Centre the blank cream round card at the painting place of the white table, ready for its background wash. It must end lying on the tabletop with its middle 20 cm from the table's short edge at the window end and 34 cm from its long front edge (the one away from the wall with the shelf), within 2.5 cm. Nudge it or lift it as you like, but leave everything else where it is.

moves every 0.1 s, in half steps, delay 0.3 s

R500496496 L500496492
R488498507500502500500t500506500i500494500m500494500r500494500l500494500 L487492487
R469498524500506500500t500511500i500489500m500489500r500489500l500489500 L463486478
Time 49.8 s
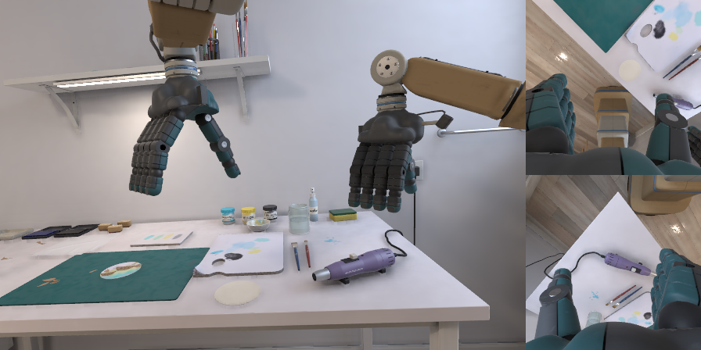C507 R570536413500600499426500433157t500404681i543593684m514593684r486593684l457593684e631498366 L462515390500600500574500567156t500597680i543407683m514407683r486407683l457407683e488460312

R442500535500512500500t500511500i500489500m500489500r500489500l500489500 L440482469
R422502540502518500500t500510499i500489500m500489500r500489500l500489500 L424478462
R408504529502524500500t500509499i500489500m500489500r500489500l500489500 L416472456
R401504513502526500500t500510499i500489499m500489499r500489499l500489499 L414468450
R398504495504526500500t500510499i500490499m500490499r500490499l500490499 L419466448
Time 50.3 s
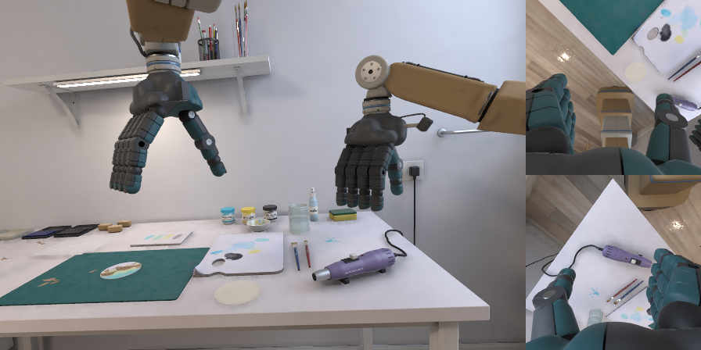C507 R561537419500600498422499438143t500414681i543582684m514582684r486582684l457582684e623498368 L452513386500600500574500567156t500597680i543407683m514407683r486407683l457407683e483460310

R399506479504526500500t500510500i500489500m500489500r500489500l500489500 L425466448
R399508469502526502500t500511500i500495500m500495500r500495500l500495500 L434468453
R402510465502526502500t500509500i500495500m500495500r500495500l500495500 L444474457
R402510465502526502500t500504500i500496500m500496500r500496500l500496500 L463480470
R402508465502526502500t500504500i500497500m500497500r500497500l500497500 L487490483
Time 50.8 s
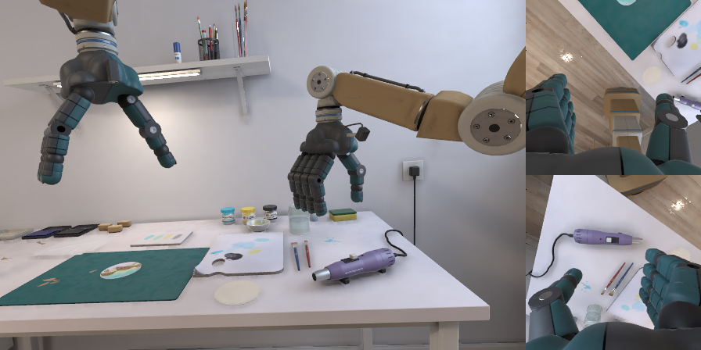C507 R534540420501600499409500458113t500427681i543566684m514566684r486566684l457566684e595499368 L430505375500600500574500567156t500597680i543407683m514407683r486407683l457407683e470458303

R402508465502526500500t500503500
R402510465502526502500t500510500i500496500m500496500r500496500l500496500
R402510465502526502500t500501500i500499500m500499500r500499500l500499500
R404510467502526502500t500507500i500497500m500497500r500497500l500497500
R407508469502524502500t500498500i500501500m500501500r500501500l500501500
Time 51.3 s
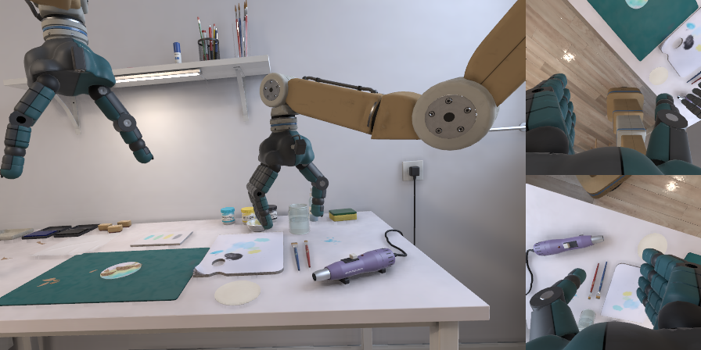C507 R508543411501600499402501482102t500434681i543562684m514562684r486562684l457562684e572496360 L423503370500600500574500567156t500597680i543407683m514407683r486407683l457407683e465456300

R415508472502520504500
R431506478502512504500
R449504483500506504500
R469500488
hold
